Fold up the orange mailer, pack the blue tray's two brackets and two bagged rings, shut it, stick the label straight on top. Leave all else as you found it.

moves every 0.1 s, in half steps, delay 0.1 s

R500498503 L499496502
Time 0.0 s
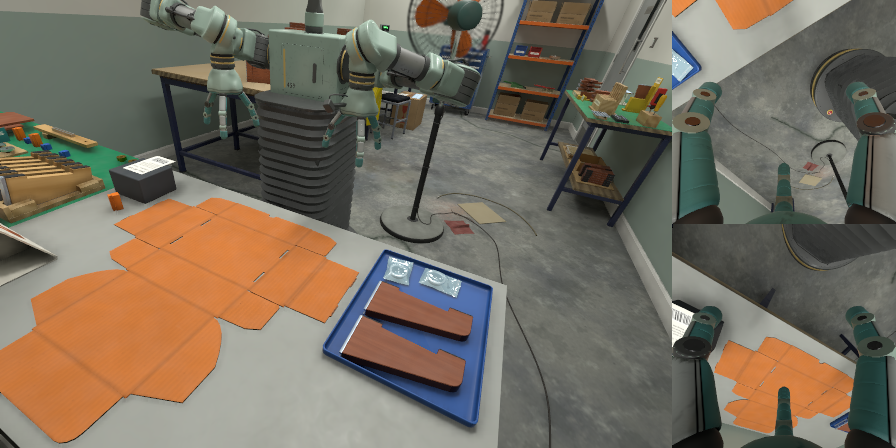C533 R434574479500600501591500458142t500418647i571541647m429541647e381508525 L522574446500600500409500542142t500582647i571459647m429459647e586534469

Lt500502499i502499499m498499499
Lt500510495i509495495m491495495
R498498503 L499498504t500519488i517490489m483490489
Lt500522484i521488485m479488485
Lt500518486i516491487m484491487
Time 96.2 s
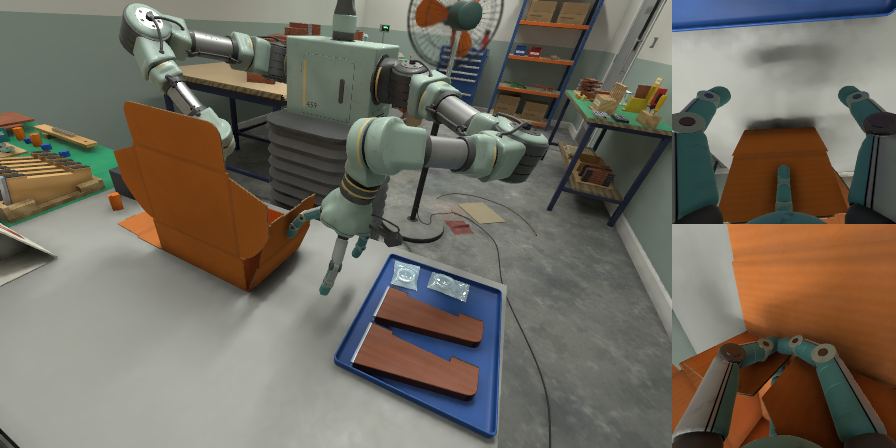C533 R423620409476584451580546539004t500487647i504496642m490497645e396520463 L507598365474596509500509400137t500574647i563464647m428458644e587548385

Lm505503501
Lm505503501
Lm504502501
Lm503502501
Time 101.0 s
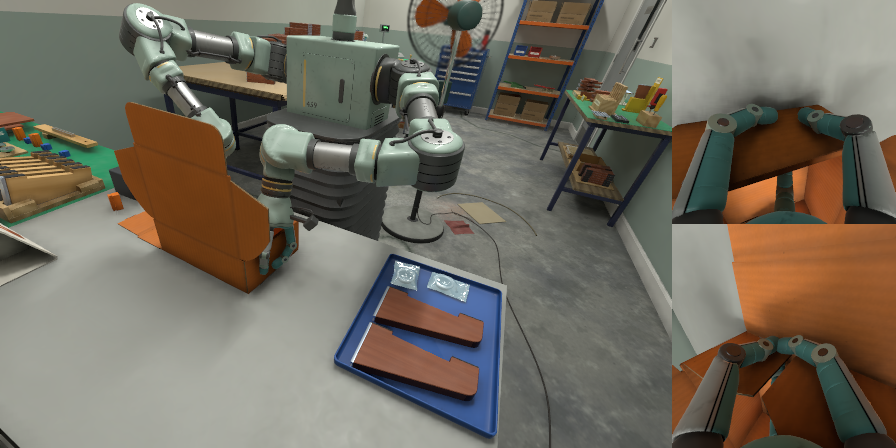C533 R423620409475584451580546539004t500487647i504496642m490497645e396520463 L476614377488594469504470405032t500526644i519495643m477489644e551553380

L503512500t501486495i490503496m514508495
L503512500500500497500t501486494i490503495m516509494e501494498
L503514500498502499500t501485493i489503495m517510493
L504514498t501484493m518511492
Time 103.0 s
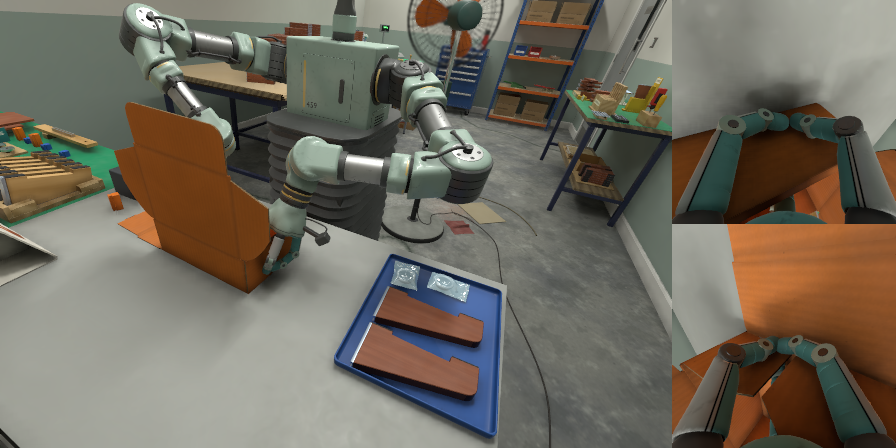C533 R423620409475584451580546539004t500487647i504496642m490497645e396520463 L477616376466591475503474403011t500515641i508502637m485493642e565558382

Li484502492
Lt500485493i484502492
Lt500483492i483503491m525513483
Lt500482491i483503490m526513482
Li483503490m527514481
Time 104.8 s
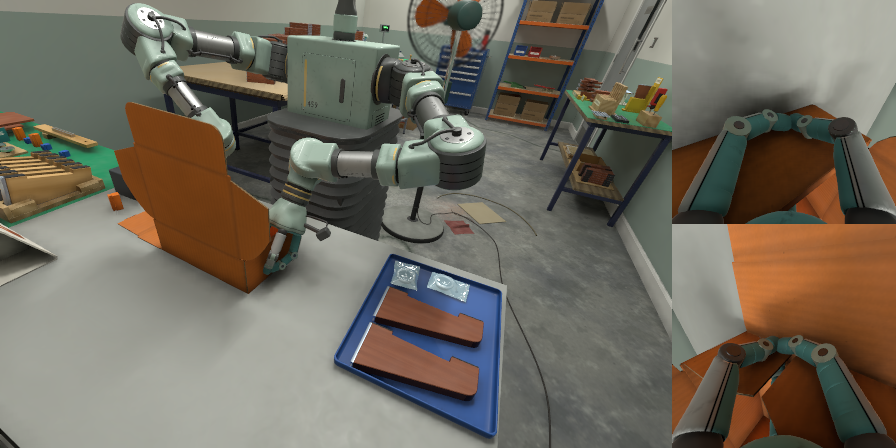C533 R423620409475584451580546539004t500487647i505496642m490497645e396520463 L477617376468585457508458410007t500514643i506505638m488497642e559549380

L495550507493506500500e393386509
L499548502e417428512
L500548500494508501500e453482508
hold
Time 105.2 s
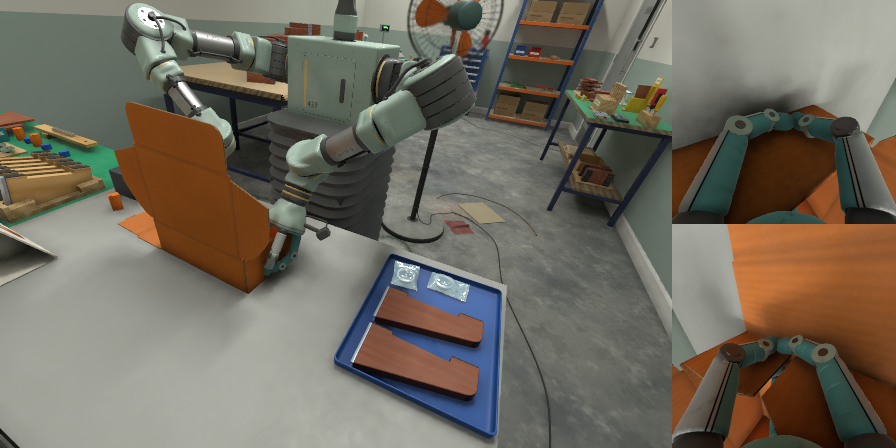C533 R423620409475583451580546539004t500487647i504496642m490497645e396520463 L477617377469584455510456411008t500515643i506507637m489499642e544524381

hold
hold
R493536503e488538503 L499544502496508502500
R495532504m519496491e487540505 L499540502497508500500e510546493
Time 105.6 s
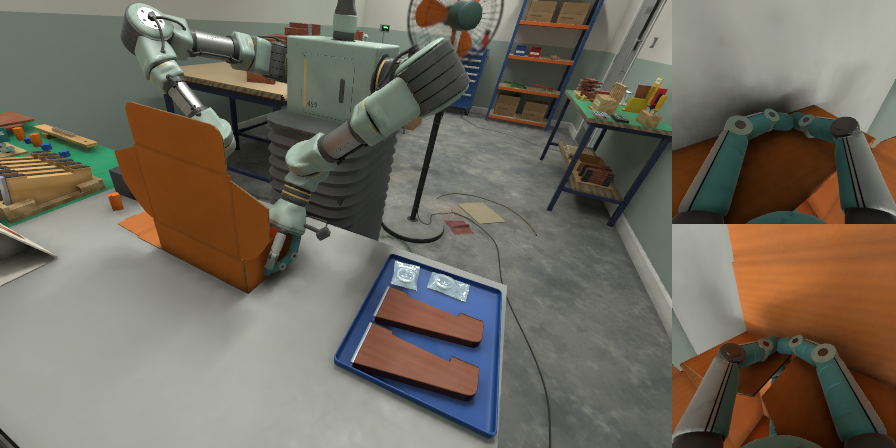C533 R423620409475583451580546539004t500487647i504496642m490497645e396520463 L477617377469584456510456411008t500516643i506507637m488499641e542521381

R495528504t500511495i492502497m515499494e485538507 L497536500501508498500e516542492
R496520502t500503498i501507502m504504499e487532508 L497528500505508496500e521536491
R496514502t500497500i509512504m496509501e487528508 L498520499508508496500e515524496
R498506503t500498500m496509502e487522511 L497512498512506494500e512516497
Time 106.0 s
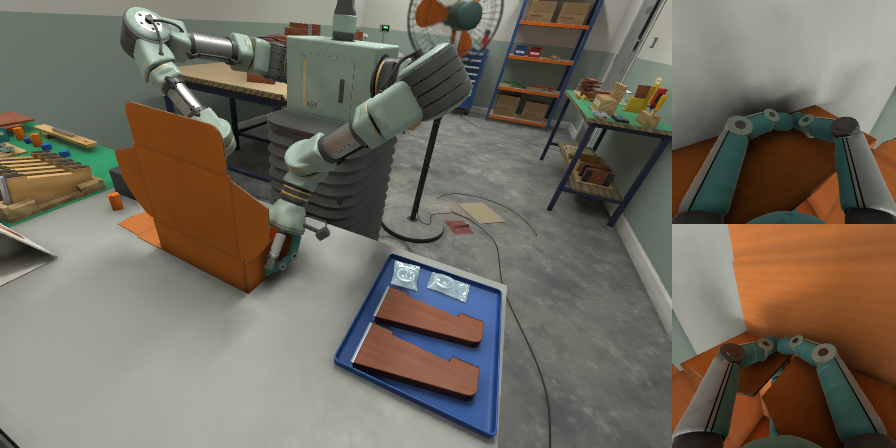C533 R423619409475584451580546539004t500487647i505496643m490497645e394522464 L477617377470585457508458410008t500515643i506507637m488499641e544523381

R501496508t500494500i515513505m492513502e485518514 L496506499515504493500e515508496
R505482513t500497500i515514506m492511502e480514520 L497500500515504493500
R508460520502500497500t500495500i519517506m490513502e483486524 L498500503
R509438526508500496500i517516505m495506501 L500502503
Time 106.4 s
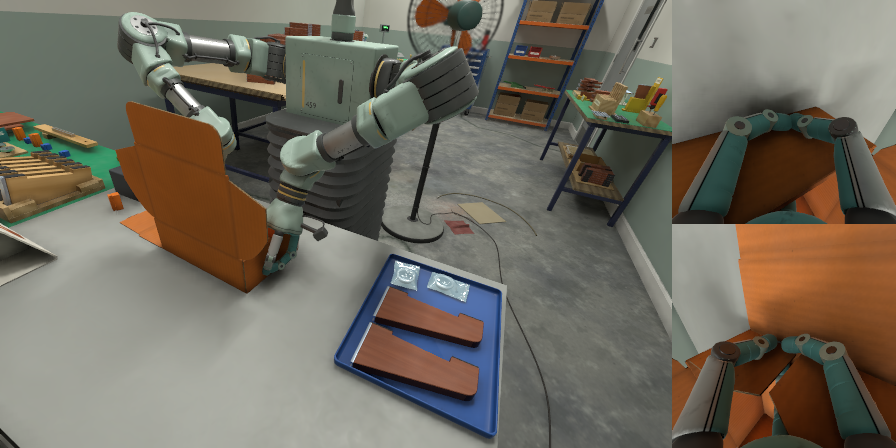C533 R423618409475583451580547539016t500482647i511503643m484508646e392524466 L477617376473589464506464407006t500513643i506505638m488497642e547522380

R504412525517500493500t500495500i516514502m498501500
R498402523529502491500t500495500i503502500m499499500 Lt500486492i487503491m520510487
R484402523535502488500t500496500i497496499 Lt500495497i495501497m507504496
R467418528539502486500t500495500i497496499m497501500e499424546 L503504502502500497500t500499500i499500500m501501500
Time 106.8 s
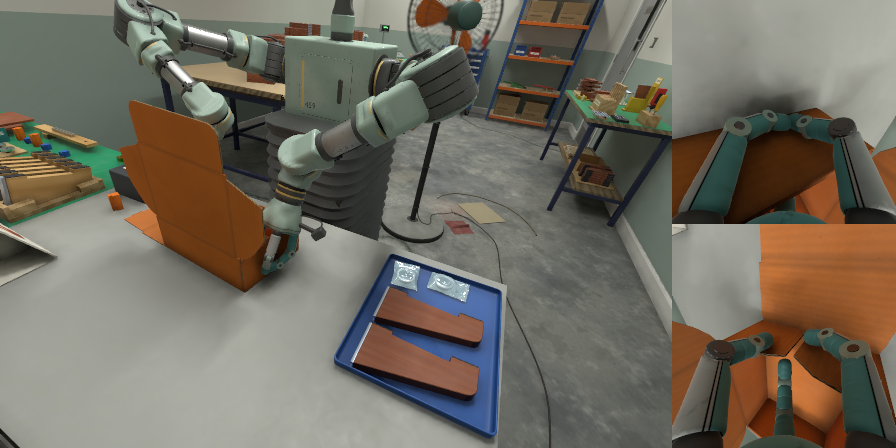C533 R424605414478588459581540542039t500476647i528519648m479513647e390513472 L476616376473590466505466406006t500513643i506505639m488496643e547522380

R443448538538504488500e484462550 L503504500511500491500t500499500e498510499
R422482547539504491500t500496500i501500500m496502500e472498546 L501502498520500482500i499500500e496512499
R414516552538504495500t500495500i504502500m495503500e464534536 L502500497529498477500t500498499m503501499
R413540549537502497500t500497500i503501500m497502500e469550520 L502498497530498475500t500497499
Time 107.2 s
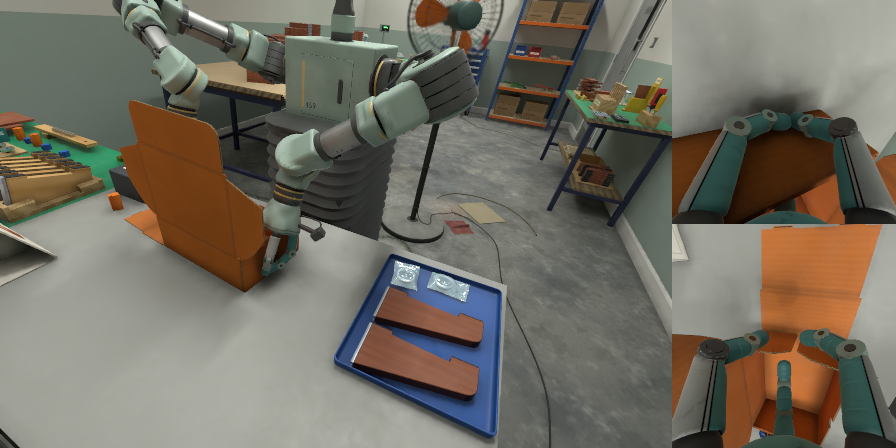C533 R415595420484597481584524548042t500471647i525515647m476514647e388504481 L477617376477593471503471404009t500515644i507504639m486495644e547523380

R423560543534502500500t500492500i507504500m493504500e475562504 L501498498532498476500m504501498
R433568536529502501500t500497500i503502500m497501500e482566494 L502496497531498478500m505501498
R450560526523500502500t500493500i506503500m494503500 L508498496528498478500m506502498
R467542518516500502500 L515498493523500482500m506502497
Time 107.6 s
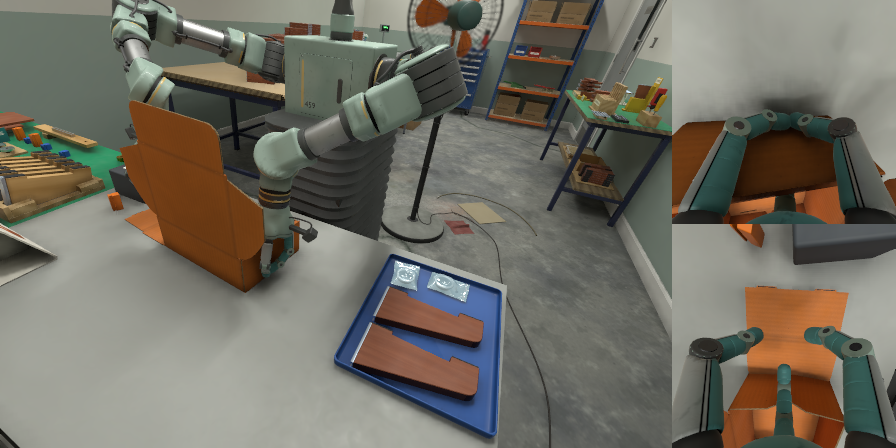C533 R401604428485599502585512551055t500464647i531518647m470518647e383513484 L477617376492599489501489401009t500514644i507504639m486495644e543522381

R483518510 L530498485515500489500m506503497
L546498477m507503497
L555498471t500496498
R504498501 L559498469m508503496
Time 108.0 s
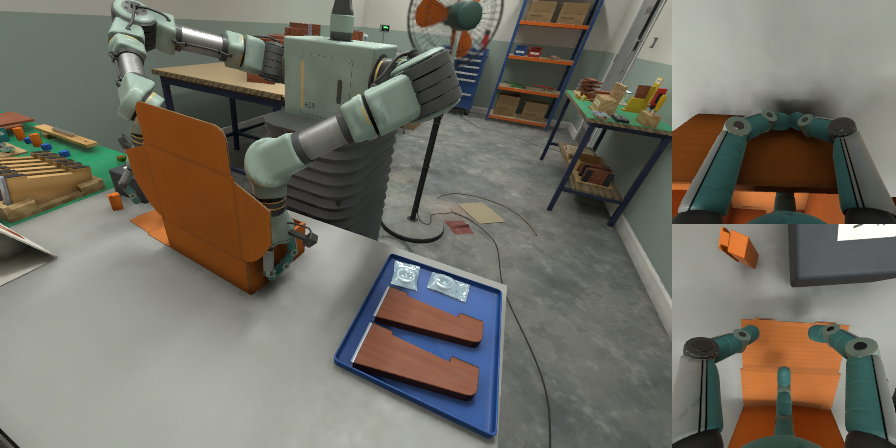C533 R396609431485598509585508551064t500460647i535520647m466520647e382517483 L481617374500600500501500400009t500514644i507504639m486495644e543523381

L557498469t500495498m508504496
L557498469
L555498471t500495497
L558498470t500494497m508505495
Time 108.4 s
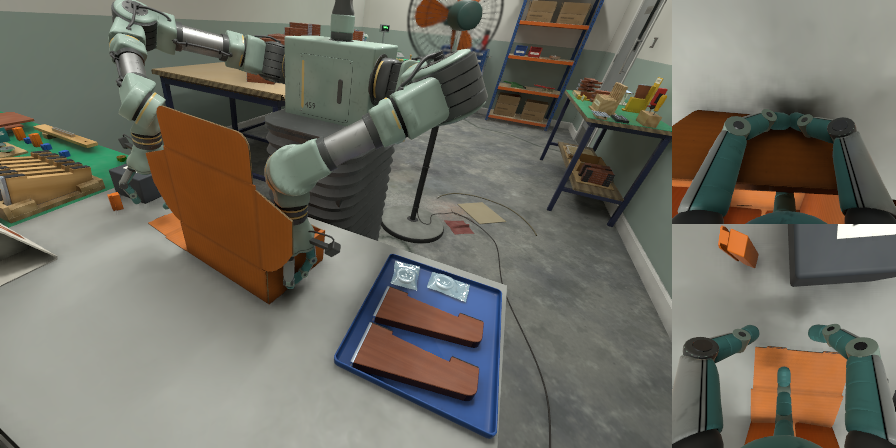C533 R396609431485598509585509551064t500460647i535520647m466520647e382517483 L491617368500600500501500400008t500514644i507504640m487495644e552523380

L558498470e550514499
L558498470t500494497m509506495e547516499
L555498471e546516501
L554498472t500493496
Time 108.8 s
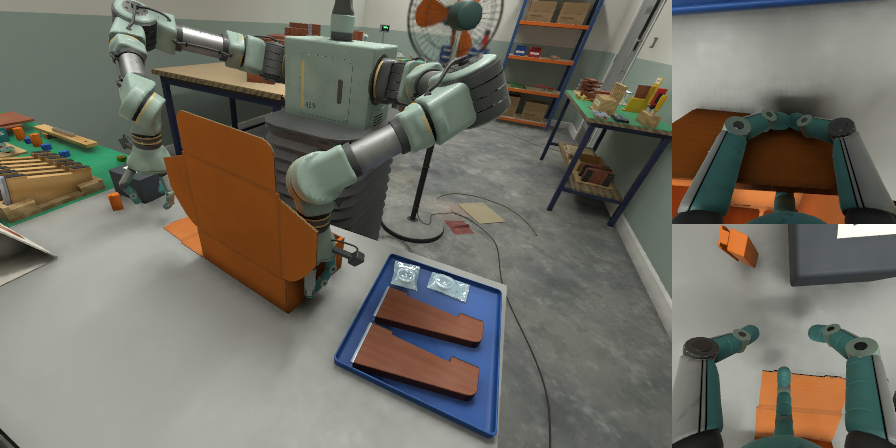C533 R396610431485598509585509551064t500460647i535520647m466520647e382517483 L501617363500600500501500400008t500513644i508504640m488495643e561524380

L546504477m509506494
L537512482m510507494
L523524489t500493496
L513532495t500493496
